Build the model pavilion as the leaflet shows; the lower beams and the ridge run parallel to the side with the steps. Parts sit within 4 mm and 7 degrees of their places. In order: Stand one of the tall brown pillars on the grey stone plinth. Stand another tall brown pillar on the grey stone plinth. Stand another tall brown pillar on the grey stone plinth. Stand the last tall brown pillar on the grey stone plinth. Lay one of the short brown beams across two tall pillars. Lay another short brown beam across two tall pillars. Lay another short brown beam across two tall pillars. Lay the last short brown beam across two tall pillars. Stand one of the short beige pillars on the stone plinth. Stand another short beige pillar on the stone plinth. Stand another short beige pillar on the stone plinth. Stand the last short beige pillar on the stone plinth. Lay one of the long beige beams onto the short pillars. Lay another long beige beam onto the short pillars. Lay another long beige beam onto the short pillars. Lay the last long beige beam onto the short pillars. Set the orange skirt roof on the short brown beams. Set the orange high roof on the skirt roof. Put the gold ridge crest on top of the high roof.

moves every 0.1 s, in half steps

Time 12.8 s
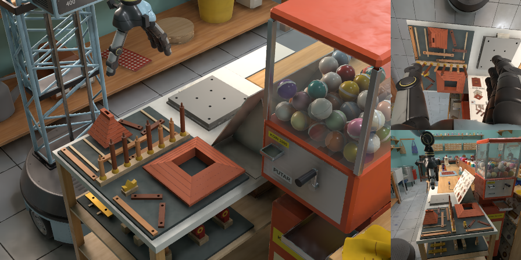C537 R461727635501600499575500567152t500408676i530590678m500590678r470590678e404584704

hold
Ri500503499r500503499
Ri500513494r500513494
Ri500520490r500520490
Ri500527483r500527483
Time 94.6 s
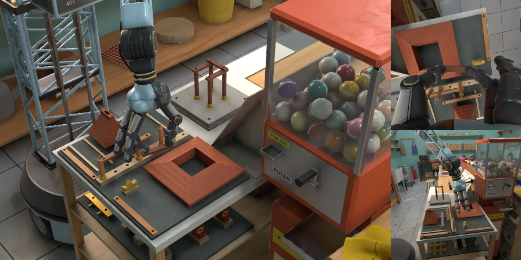C537 R476760581512596474412498452045t500465676i530594676m500533678r470602673e454618686

R534478593502436500500
R534482595504436500500
R534484595504436500500
R534484595502436500500
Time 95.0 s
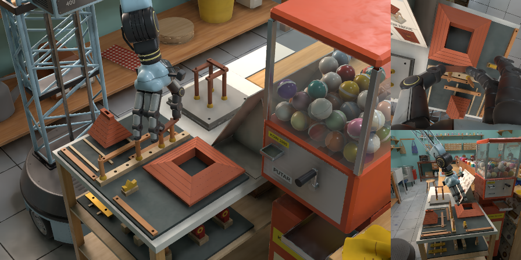C537 R483756599521596481439498421045t500465676i530594676m500533678r470599675e442606690

R534486595502436500500
R534486595504436500500e471474515
R534484593504436500500
R536484593504436500500
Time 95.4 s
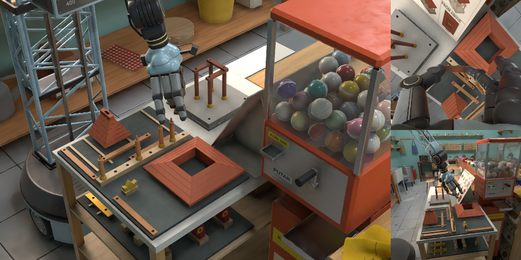C537 R491752622527596494488498401045t500465676i530595676m500533678r470599675e436599694

R536484595504436500500
R536486595504438500500
R536486593502438500500
R537484597502438500500
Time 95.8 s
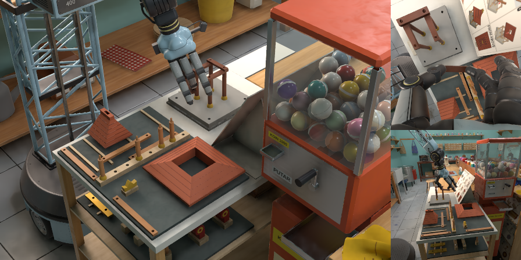C537 R499748642527596507534498406045t500465676i530595676m500533678r470599675e433595698

R539486598502444502500
R536492595502456502500
R533502583502472500500
R523512560502484500500
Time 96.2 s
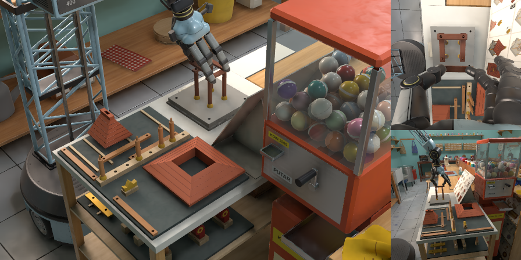C537 R507746662522596516563498422045t500465676i530595676m500533678r470599675e434593703

R511520531
R505522511502498500500
R500514504
hold
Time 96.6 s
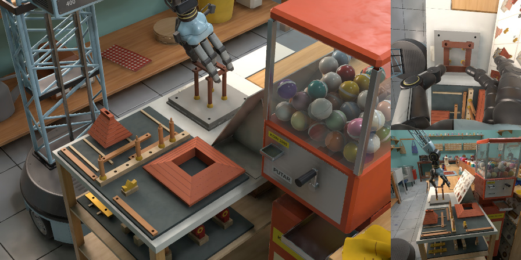C537 R508750667522596517565499424045t500465676i530595676m500533678r470599675e436594702

hold
hold
hold
hold
hold
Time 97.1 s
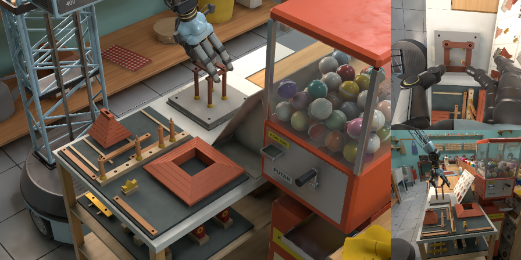C537 R508750667522596517565499424045t500465676i530595676m500533678r470599675e436594702

R500510498
R500520496500502500500
R500524496
R500520498
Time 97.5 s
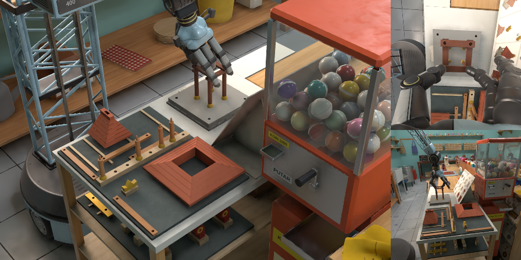C537 R508754666522596517564499423045t500465676i530595676m500533678r470599675e437596700

hold
hold
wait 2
Rt500510497i500503499m500485496r500503498
Rt500504499i500514493m500492498r500512493
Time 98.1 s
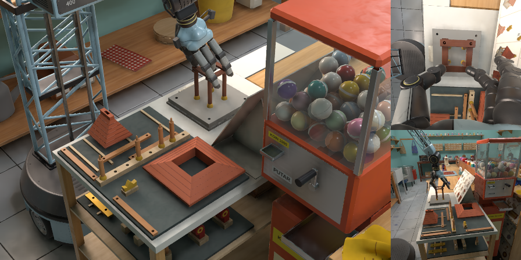C537 R508755666522596517564499423045t500465676i530595676m500533678r470599675e438597699

Rt500498500i500521488m500501500r500520487
R500498500t500496500i500516490m500504500r500516489
R500496500t500495500i500516489m500505500r500511491
R500494500t500497500i500512490r500509492
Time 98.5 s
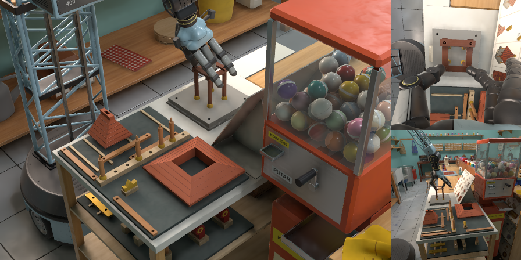C537 R508755666522596517564499423049t500463676i530614665m500535678r470617664e437597700

R500490500
R500488500m500500501
R500492500
hold
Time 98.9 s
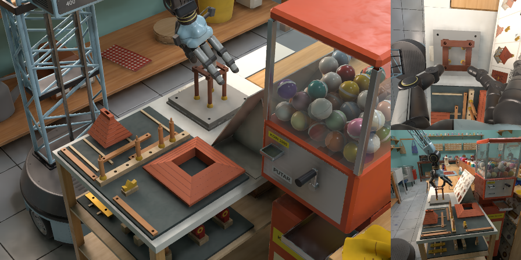C537 R508752666522596517564499423053t500461676i530624657m500538678r470624657e437596701

R500500500
hold
R498498500t500501500m500498499
R495488489t500505500m500494499
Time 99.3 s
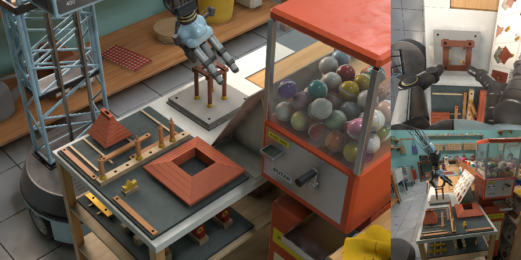C537 R508752666522596517564499423053t500461676i530625656m500537678r470624657e437596701

R487482473t500508500m500491500
R472494443494500505500t500511500m500489500
R456516412489500509500t500502500i500499501m500496500r500500501
R450530395485502514500t500510498i500497503m500486496r500495504
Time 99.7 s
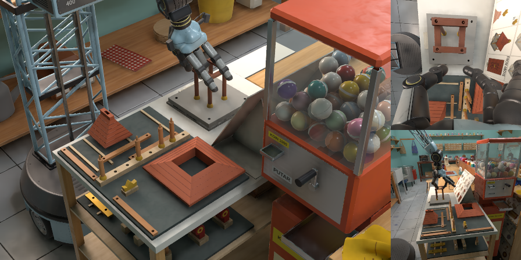C537 R501753652518598512564498423034t500469676i530624657m500527678r470625656e436596699

R446534389484502516500t500501500i500500501m500498500r500499500
R446534391482500516500
R446534393479500514500t500507499i500497503m500491498r500503497
R454530406483500512500t500500501i500500499m500501501r500506495
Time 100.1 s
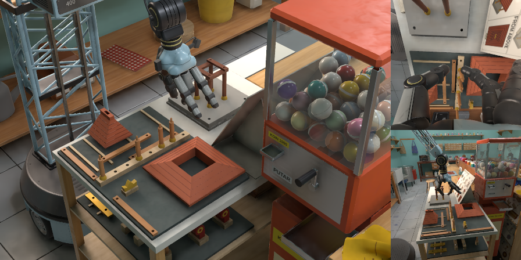C537 R489760629508600500564495423021t500474675i530623659m500519676r470618663e441603693

R461524422487500509500t500501500i500501499m500498500r500506495
R474516445t500498501m500506502r500505496
R484510466494500503500i500505496r500503497
R490506483
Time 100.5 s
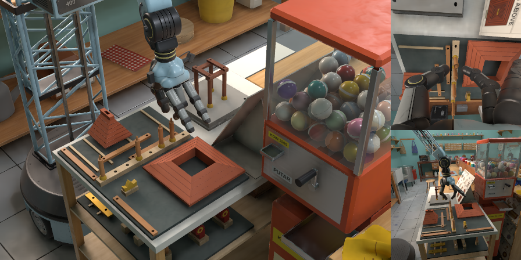C537 R484763618504600496564494424027t500473676i530624658m500523678r470624658e443608688

R495502492i500502498
hold
hold
hold
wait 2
